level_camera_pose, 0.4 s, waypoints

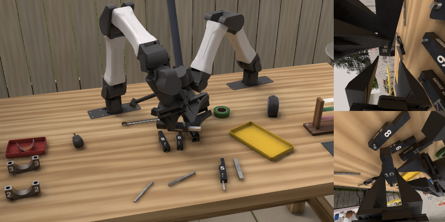R 6 747 1216, 48 87 5, 21 -17 96, 25. L 71 758 1226, 37 14 -92, 17 96 22, 47. Camera 840, -1 50 87, 100 2 0
R502687554548587505521483596025 L518689557537514408517596522047

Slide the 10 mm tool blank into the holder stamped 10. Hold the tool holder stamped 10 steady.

R491690547544589493533491594014 L509692555525528407548579537047
